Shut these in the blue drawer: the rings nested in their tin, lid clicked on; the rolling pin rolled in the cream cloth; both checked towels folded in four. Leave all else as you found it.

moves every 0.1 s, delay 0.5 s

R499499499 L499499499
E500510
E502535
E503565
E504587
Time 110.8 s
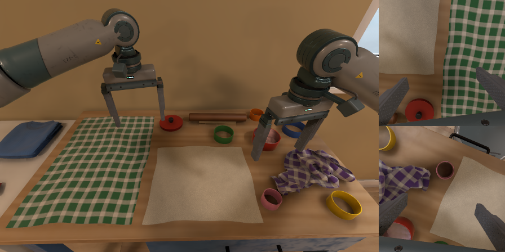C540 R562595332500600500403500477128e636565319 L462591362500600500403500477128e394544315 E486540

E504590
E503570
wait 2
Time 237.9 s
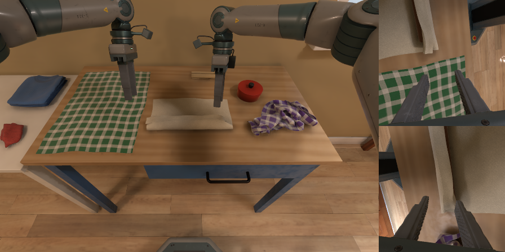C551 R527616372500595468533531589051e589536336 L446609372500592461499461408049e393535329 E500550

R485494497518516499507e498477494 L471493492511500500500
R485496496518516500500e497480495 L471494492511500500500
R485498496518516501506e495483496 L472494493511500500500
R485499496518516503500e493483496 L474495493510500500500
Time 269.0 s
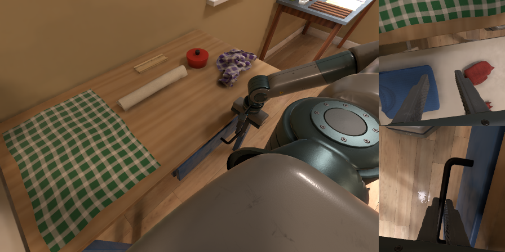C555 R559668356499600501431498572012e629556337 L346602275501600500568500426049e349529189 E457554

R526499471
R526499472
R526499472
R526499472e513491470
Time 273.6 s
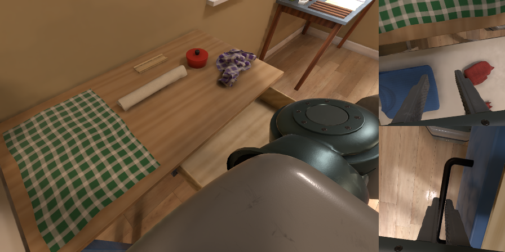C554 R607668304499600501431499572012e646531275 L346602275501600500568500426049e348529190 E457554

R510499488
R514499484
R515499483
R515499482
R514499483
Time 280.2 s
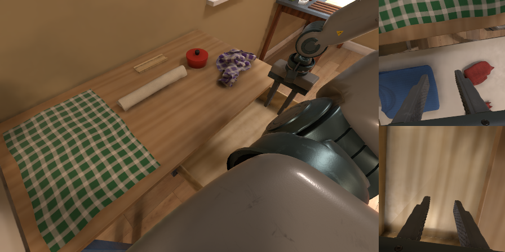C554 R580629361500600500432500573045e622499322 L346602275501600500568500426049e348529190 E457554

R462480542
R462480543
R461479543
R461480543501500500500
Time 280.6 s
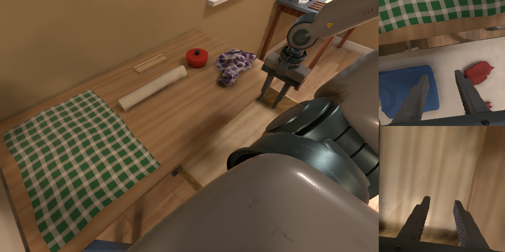C554 R575626367500600500432500573045e621501325 L346602275501600500568500426049e348529190 E457554

R461480544e485536537
R463482544e482537537
R467485540e481534534
R471488536e478523530
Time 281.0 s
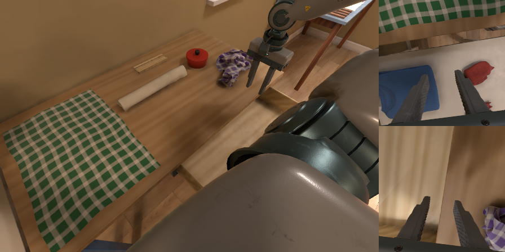C555 R563620380500600499432501573045e619508335 L346602275500600500568500426049e348529190 E457554

R474490533e472503526
R474491535e459479525
R471493539e449468525
R467494544
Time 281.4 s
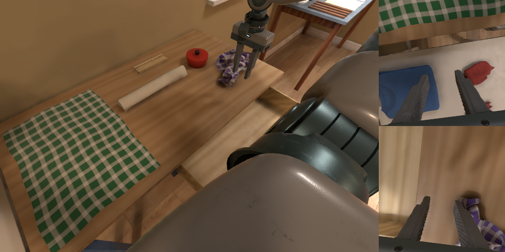C555 R549614397501600499432501573045e613521349 L346602275500600500568500426049e348529190 E457554

R465496548501500501497
R464498550
R465499551
R466500552
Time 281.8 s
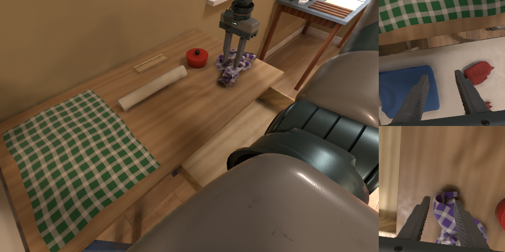C555 R541611408501600499432501573045e601518357 L346602275500600500568500426049e348529189 E457554

R466500552
R466500552
R466500552
R470506547
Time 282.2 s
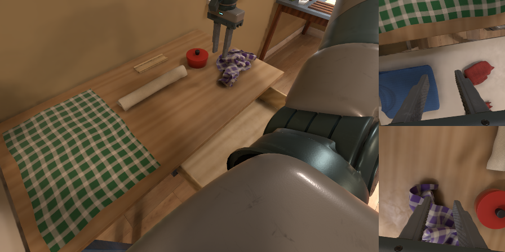C555 R530610424501600499432501573042e582514367 L346602275500600500568500426049e349529189 E457554

R475515538
R483523526
R491526514e467519507
R496523506e475509503
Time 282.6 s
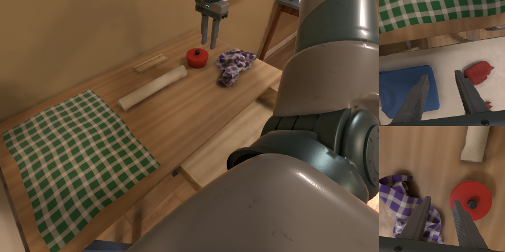C555 R521610439500600499432501573042e567516373 L346602275500600500568500426049e349529189 E457554

R500516502e480503501
R500508500e486502501
Re490502501
hold
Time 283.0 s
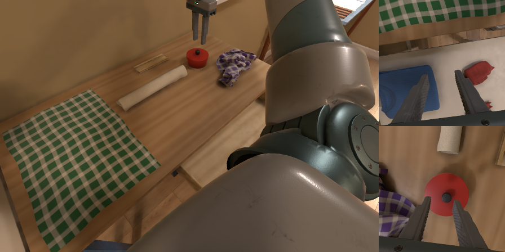C555 R512616453500600499432501573042e548527379 L346602274501600500568500426049e349529189 E457554

R501499499
R501499499
hold
R501500499 L500501499
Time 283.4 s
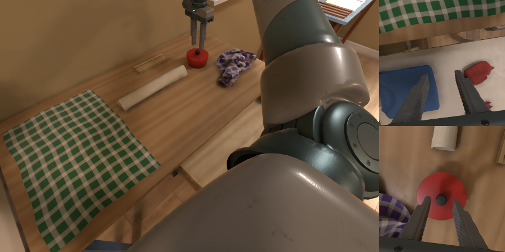C555 R512621454500600499432500573042e544527379 L346602274501600500568500426049e349529189 E457554

R500505499e496510501 L500506499e500507503
R500514498e496518501 L500514499e500515503
R501521498e496526501 L501522499e500523503
R501524498e497529501 L501524499e500527503
R500519499e497525501 L501520499e500523503
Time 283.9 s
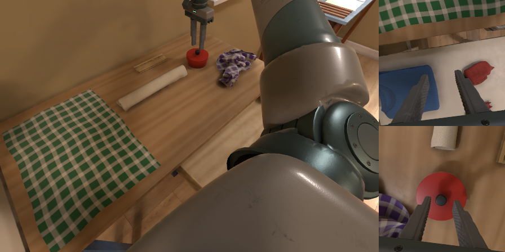C555 R512622454500600500432500573042e543526379 L346602274501600500568500426049e349529189 E457554

R500511499e497517500
hold
hold
L500500499
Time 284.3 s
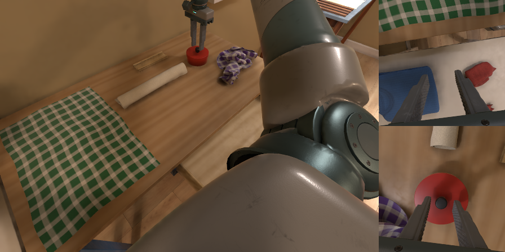C555 R512622454500600500432500573042e543527379 L346602274501600500568500426049e349529189 E457554

hold
hold
R501499498500499500492
hold
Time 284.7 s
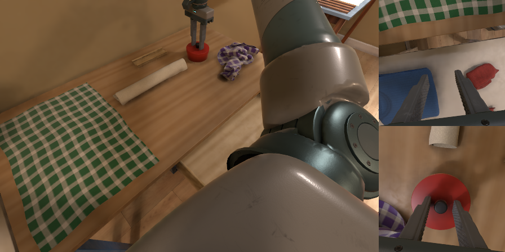C555 R511622454500600500432500573042e543526379 L346602274501600500568500426049e349529189 E457554

hold
hold
R500499499500500500492
hold
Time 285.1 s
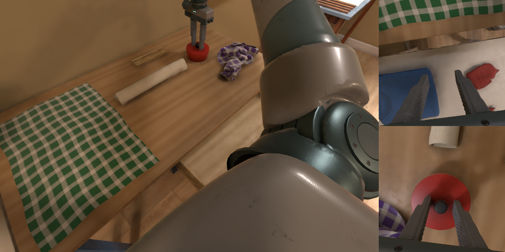C555 R511622454500600500432500573037e543527379 L346602274501600500568500426049e349529189 E457554

R500499499500500500490
hold
hold
hold
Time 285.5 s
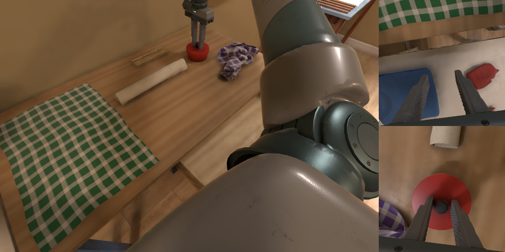C555 R512622454500600500431500573026e543527379 L346602274501600500568500426049e349529189 E457554

R500498498500500500490
R500498498500500500490
R500498498500500500490
hold
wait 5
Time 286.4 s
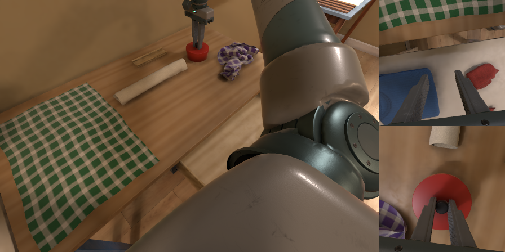C555 R511622454500600500431500573022e543527379 L346602274501600500568500426049e349529189 E457554

R501497498
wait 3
R500496498
R500493498
R500488498
R500482498
R500476498
R501470498
R504463495
R507459490
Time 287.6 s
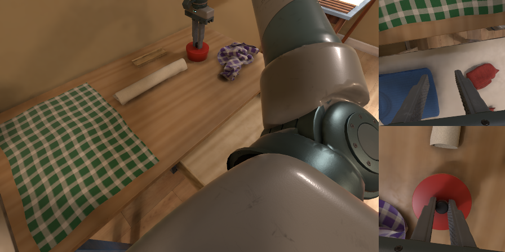C555 R512621454500600500431500573022e543526379 L346602274501600500568500426049e349529189 E457554

R515461479
R523467468
R530477459
R534485453
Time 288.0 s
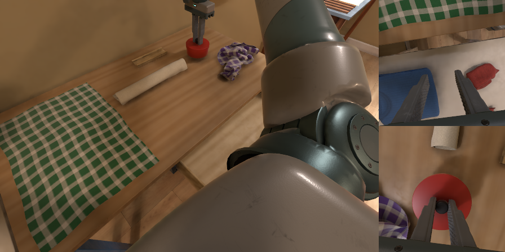C555 R511615454500600500431500573022e544523378 L346602274501600500568500426049e349529189 E457554

R536491451
R536493450
R537494450
R537494450
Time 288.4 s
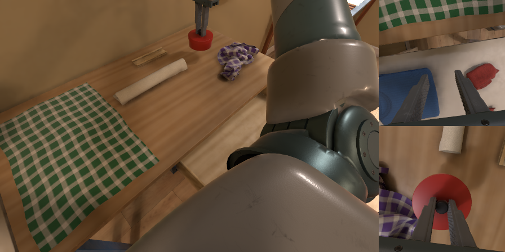C555 R517602447500600500431500573022e556509372 L346602274501600500568499426049e349529189 E457554

R538495451e546486471
R540496452e544488470
R542497455e542491469
R544499457e542494468
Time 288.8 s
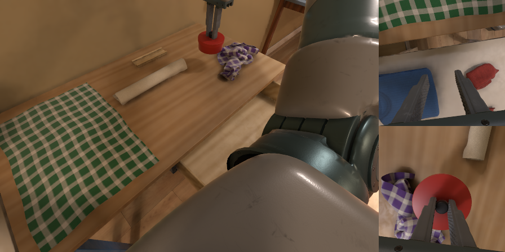C555 R526600434500600501431499573022e570502366 L346602275501600500568500426049e349529189 E457554

R547500460e540495467
R550502463
R552503466
R553504468
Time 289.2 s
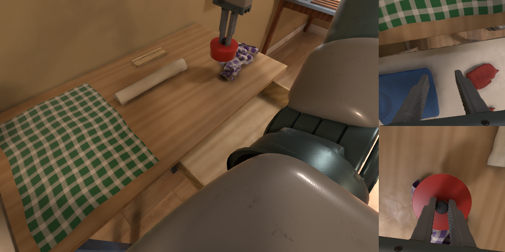C555 R538599419499600501431499573022e587498356 L346602275501600500568500426049e348529189 E457554

R554505470e527494466
R555506471e523493466
R555506472
R555506472
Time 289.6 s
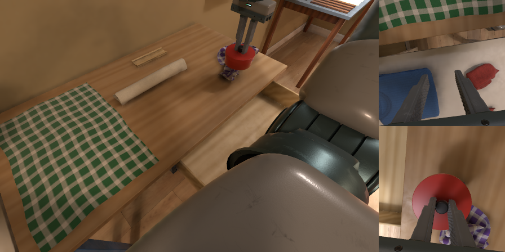C555 R553599406499600500431499573022e601496344 L346602275501600500568500426049e348529189 E457554

R554507472
R555508472
R554509471
R553510470
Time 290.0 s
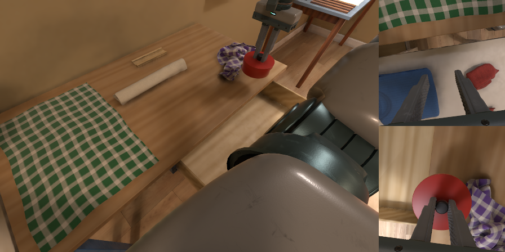C555 R572601396499600500431499573022e613494330 L346602275501600500568500426049e348529190 E457554

R552512469e513498471
R551513469
R550514469
R550514469
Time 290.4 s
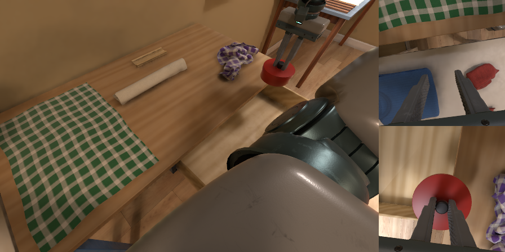C555 R589604387499600500431499573022e620493318 L346602275501600500568500426049e348529190 E457554

R549514469
R548515469
R544516471
R538518474
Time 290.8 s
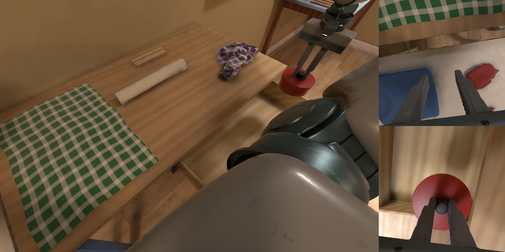C554 R606609377499600500431500573022e624493308 L346602275501600500568500426049e348529190 E457554

R528521481
R519524487
R509524493
R504521496
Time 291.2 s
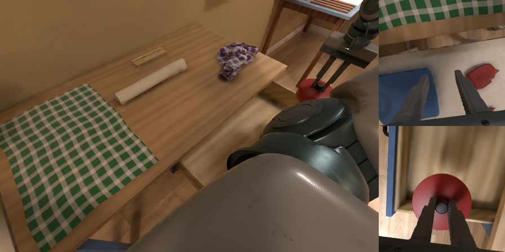C554 R621614368499600500431500573022e629496299 L345602275501600500568500426049e348529190 E457554

R501515498
R501509498
R500504499
hold
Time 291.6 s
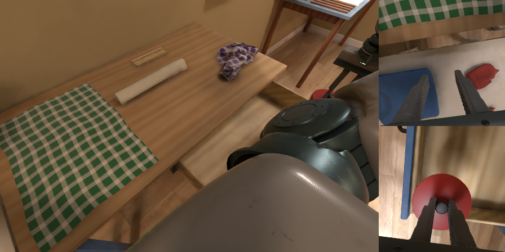C554 R630620363500600500431500573022e631498297 L345602275501600500568500426049e348529190 E457554

hold
hold
hold
hold
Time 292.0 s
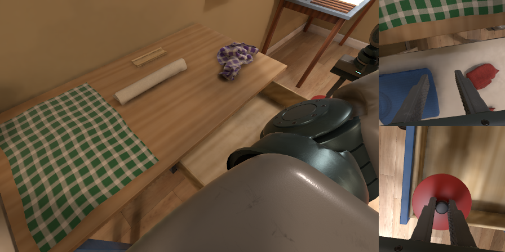C554 R631627362500600500431500573022e632501300 L345602275501600500568500426049e348529190 E457554

hold
hold
R499499499
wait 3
R500504499
R500511499
R500521499
R501528499
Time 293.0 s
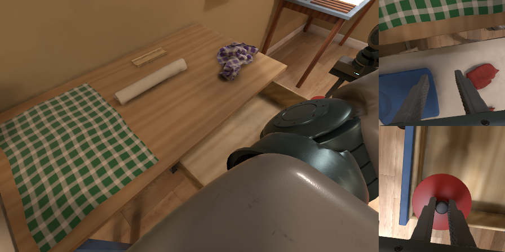C554 R631628362500600500431500573022e632502300 L345602275501600500568500426049e348529190 E457554

R501533499
R500535498
R500535499
R500534499
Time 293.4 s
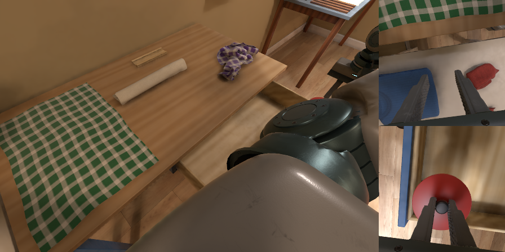C554 R631631362500600500431500573022e633503302 L345602275501600500568500426049e348529190 E457554

R500530498
R500523498
R500515499
R500510499
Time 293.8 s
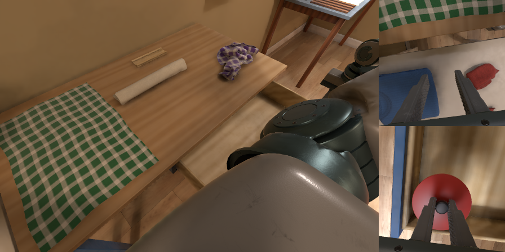C554 R631643362500600500431500573022e634509308 L345602275501600500568500426049e348529190 E457554

R500506499
R500505499
R500505499
R500505499
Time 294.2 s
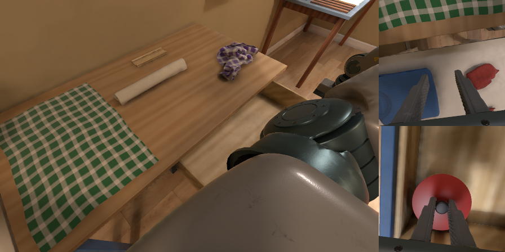C555 R631651362500600500431500573022e634514313 L345602275501600500568500426049e348529190 E457554

hold
hold
hold
hold
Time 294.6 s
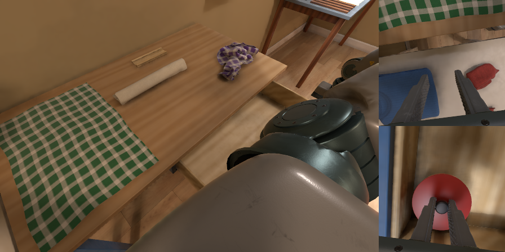C554 R631654362500600500431500573022e634516315 L345602275501600500568500426049e348529190 E457554

R500501499
R500502499
R500502499
hold
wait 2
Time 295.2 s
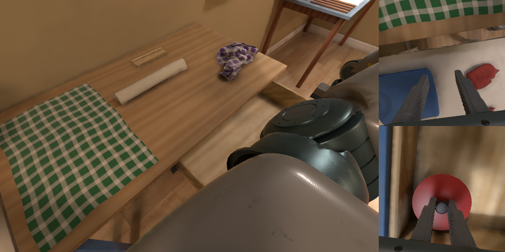C554 R631655362500600500431500573022e634517316 L345602275501600500568500426049e348529190 E457554

R500501498
R500503498
hold
hold
